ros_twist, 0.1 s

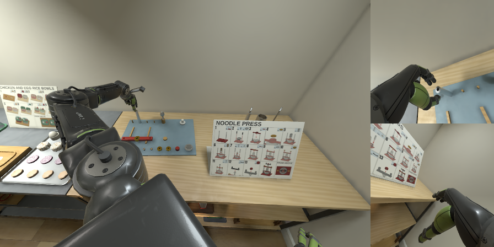R 367 -134 72, 58 0 -81, 81 -1 58, 96, tips 15 -12 123, 21 106 124, 4 106 125, -13 107 122, -28 104 102. L 239 831 149, -1 -1 -100, -40 -92 1, 33, tips 15 -22 124, 24 -70 125, 6 -71 125, -10 -40 66, -22 -39 59. Base. Head 51 43. Camera 72 68 647, 46 57 -68, 78 -63 0

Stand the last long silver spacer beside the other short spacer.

right_twist: {linear: {x: 0.000, y: 0.000, z: 0.000}, angular: {x: 0.00, y: 0.00, z: 0.00}}
right_gripper: {position: 0.096}
right_thumb: {thumb_x: 0.000, thumb_y: 0.000, thumb_z: 0.000}
right_index: {index_x: 0.000, index_y: 0.000, index_z: 0.000}
right_middle: {middle_x: 0.000, middle_y: 0.000, middle_z: 0.000}
right_ring: {ring_x: 0.000, ring_y: 0.000, ring_z: 0.000}
right_little: {little_x: 0.000, little_y: 0.000, little_z: 0.000}
left_twist: {linear: {x: 0.008, y: 0.005, z: -0.042}, angular: {x: 0.00, y: 0.00, z: 0.00}}
left_gripper: {position: 0.033}
left_thumb: {thumb_x: 0.000, thumb_y: 0.000, thumb_z: 0.000}
left_index: {index_x: 0.000, index_y: 0.000, index_z: 0.000}
left_middle: {middle_x: 0.000, middle_y: 0.000, middle_z: 0.000}
left_ring: {ring_x: 0.000, ring_y: 0.000, ring_z: 0.000}
left_little: {little_x: 0.000, little_y: 0.000, little_z: 0.000}
cmd_vel: {linear: {x: 0.000, y: 0.000}, angular: {z: 0.00}}
head: {pan: 0.00, tilt: 0.00}
